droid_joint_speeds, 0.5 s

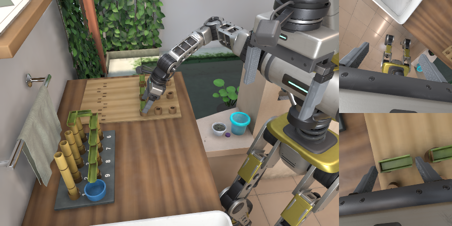R joints 109 107 -124 119 -124 60 50, 350 -501 49, 41 -21 -89, -45 -89 0, 84. L joints 160 12 -133 67 -23 105 -143, 389 109 480, 0 0 -100, 0 -100 0, 110. Torso joints 391. Base. Camera 737 333 748, -40 -66 -64, -85 53 -2

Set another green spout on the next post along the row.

[0.00, 0.00, 0.00, 0.00, 0.00, 0.00, 0.00, 0.51, 0.00, 0.00, 0.00, 0.00, 0.00, 0.00, 0.00, 0.00, 0.000, 0.000, 0.000, 0.000]
